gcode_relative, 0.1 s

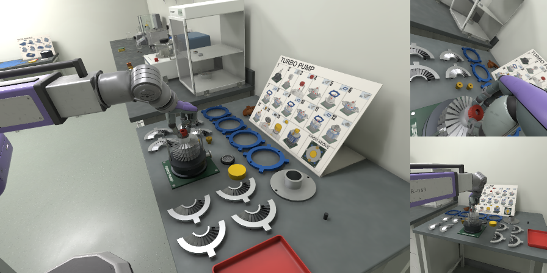R 639 -193 152, -1 0 -100, 90 44 -1, 19, tips 16 31 121, 23 66 123, 5 65 122, -9 30 76, -17 32 67. Base. Camera 401 -760 516, 41 73 -54, 83 -54 -11

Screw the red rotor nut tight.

G91 G1 X0.1 Y-0.4 Z0.3 A-0.2 B0.0 C-11.2 S4.0
M100 (index) -0.1 -1.0 -0.6
M100 (ring) 0.1 -0.4 -1.3
M100 (little) -0.2 -0.4 -1.6
